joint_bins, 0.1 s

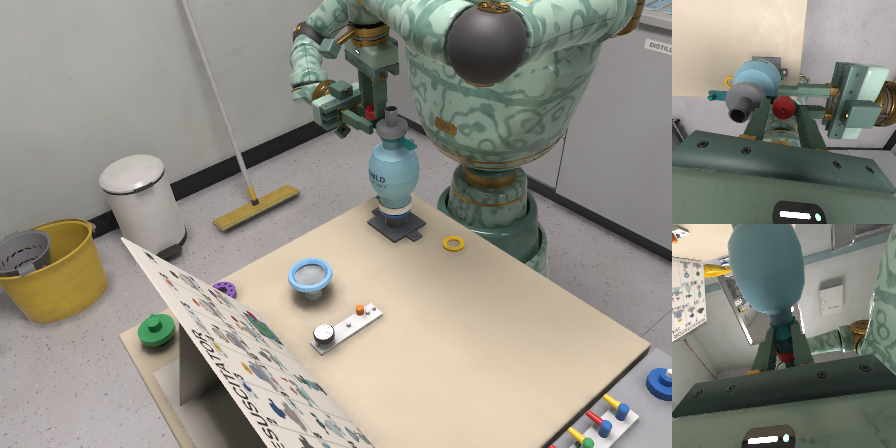R joints 29 46 -52 124 132 -37 -66, 332 -6 207, -1 100 -2, -100 -1 1, 21. L joints 104 13 -87 118 133 -110 -50, 332 -4 244, 0 0 -100, -19 -98 0, 38. Torso joints 313. Base. Camera 881 707 712, -41 -66 -63, -80 59 -10

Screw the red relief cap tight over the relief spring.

128 128 128 128 128 128 128 0 136 128 121 128 127 139 161 88 128 128 128 128
